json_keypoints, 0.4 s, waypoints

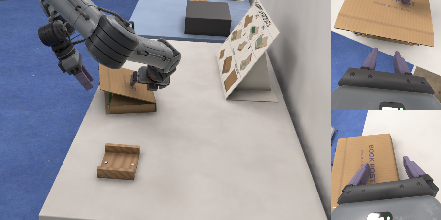R 416 -139 921, 7 77 -64, 96 -23 -18, 94. L 224 -68 921, 48 -12 -87, -24 -97 0, 47. Base. Camera -35 -1338 1577, 34 79 -51, 92 -38 4
{"right": {"points": [408.3, -231.0, 997.5, 361.7, -125.9, 931.1, 470.7, -151.8, 911.1]}, "left": {"points": [165.8, -54.4, 1024.9, 215.7, -100.8, 920.6, 231.4, -36.0, 920.6]}, "base": [0.0, 0.0, 0.000]}

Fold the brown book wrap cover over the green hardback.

{"right": {"points": [397.4, -225.2, 981.3, 352.3, -119.9, 914.1, 461.6, -146.3, 895.9]}, "left": {"points": [203.3, -60.7, 1045.4, 223.5, -100.2, 929.1, 239.2, -35.3, 928.9]}}
